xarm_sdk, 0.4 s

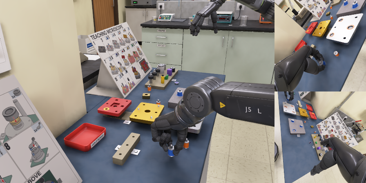R 416 -304 234, 0 0 -100, 71 70 0, 96, tips 15 -12 123, 21 106 124, 4 106 125, -13 107 122, -28 104 102. L 395 371 35, 0 0 -100, -86 50 0, 13, tips 15 -33 125, 24 -60 126, 7 -60 126, -10 -40 65, -22 -40 58. Base. Camera 265 906 439, 36 -84 -40, -92 -38 -2
right.set_servo_cartesian([415.7, -303.7, 233.9, 180.0, 0.2, 134.8])
right.set_gripper_position(850)
right.move_thumb(15.1, -12.1, 123.1)
right.move_index(21.1, 105.7, 124.2)
right.move_middle(4.0, 106.3, 125.3)
right.move_ring(-12.5, 106.7, 121.6)
right.move_little(-28.2, 104.4, 102.2)
left.set_servo_cartesian([395.1, 370.9, 35.1, 180.0, 0.0, -120.2])
left.set_gripper_position(112)
left.move_thumb(15.1, -32.6, 124.9)
left.move_index(23.9, -60.4, 125.7)
left.move_middle(6.8, -60.1, 126.1)
left.move_ring(-9.7, -40.4, 64.8)
left.move_little(-21.6, -39.5, 58.3)
base.move(0.0, 0.0, 0.0)

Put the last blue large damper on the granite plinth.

right.set_servo_cartesian([415.6, -303.9, 233.9, 179.9, 0.2, 134.8])
right.move_thumb(14.9, -12.0, 123.1)
right.move_ring(-12.6, 106.7, 121.6)
right.move_little(-28.2, 104.3, 102.2)
left.set_servo_cartesian([394.3, 315.4, 81.9, 180.0, 0.0, -120.2])
left.set_gripper_position(0)
left.move_thumb(15.9, -40.9, 122.8)
left.move_index(23.4, -57.6, 124.8)
left.move_middle(6.5, -55.1, 124.4)
left.move_ring(-9.6, -40.0, 60.8)
left.move_little(-20.7, -40.5, 55.1)
base.move(0.0, -0.1, 0.0)
